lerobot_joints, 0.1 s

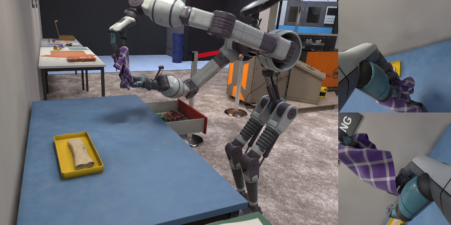R joints 65 18 -43 93 -21 -33 147, 921 61 1069, 59 81 5, 81 -59 0, 40, tips 21 28 153, 30 88 155, 6 88 155. L joints 133 11 -93 56 69 -86 69, 970 11 1242, 0 -1 -100, -91 -42 0, 0, tips 18 -44 154, 30 -62 155, 5 -64 154. Torso joints 450. Base. Camera 1294 1514 1433, -36 -87 -33, -93 37 4
{"right_j1.pos": 65.4, "right_j2.pos": 17.5, "right_j3.pos": -43.0, "right_j4.pos": 93.2, "right_j5.pos": -21.3, "right_j6.pos": -32.9, "right_j7.pos": 147.2, "right_grip.pos": 33, "right_thumb_x.pos": 21.4, "right_thumb_y.pos": 28.0, "right_thumb_z.pos": 153.4, "right_index_x.pos": 29.8, "right_index_y.pos": 88.1, "right_index_z.pos": 154.9, "right_middle_x.pos": 5.9, "right_middle_y.pos": 88.3, "right_middle_z.pos": 154.8, "left_j1.pos": 132.8, "left_j2.pos": 11.0, "left_j3.pos": -93.5, "left_j4.pos": 55.8, "left_j5.pos": 69.3, "left_j6.pos": -85.5, "left_j7.pos": 69.1, "left_grip.pos": 0, "left_thumb_x.pos": 17.9, "left_thumb_y.pos": -43.6, "left_thumb_z.pos": 153.7, "left_index_x.pos": 30.3, "left_index_y.pos": -62.2, "left_index_z.pos": 154.8, "left_middle_x.pos": 5.5, "left_middle_y.pos": -64.4, "left_middle_z.pos": 154.1, "t1.pos": 450.5, "forward.pos": 0.0, "left.pos": 0.0, "turn_left.pos": 0.0}

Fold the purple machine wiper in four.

{"right_j1.pos": 65.4, "right_j2.pos": 17.5, "right_j3.pos": -43.0, "right_j4.pos": 93.1, "right_j5.pos": -21.3, "right_j6.pos": -32.9, "right_j7.pos": 147.1, "right_grip.pos": 33, "right_thumb_x.pos": 21.8, "right_thumb_y.pos": 27.8, "right_thumb_z.pos": 153.2, "right_index_x.pos": 29.8, "right_index_y.pos": 88.2, "right_index_z.pos": 154.9, "right_middle_x.pos": 5.9, "right_middle_y.pos": 88.2, "right_middle_z.pos": 154.9, "left_j1.pos": 132.8, "left_j2.pos": 11.0, "left_j3.pos": -93.5, "left_j4.pos": 55.8, "left_j5.pos": 69.3, "left_j6.pos": -85.5, "left_j7.pos": 69.1, "left_grip.pos": 0, "left_thumb_x.pos": 24.9, "left_thumb_y.pos": -79.3, "left_thumb_z.pos": 139.1, "left_index_x.pos": 28.2, "left_index_y.pos": -39.9, "left_index_z.pos": 144.3, "left_middle_x.pos": 6.5, "left_middle_y.pos": -54.3, "left_middle_z.pos": 148.8, "t1.pos": 450.5, "forward.pos": 0.1, "left.pos": -0.1, "turn_left.pos": 0.0}
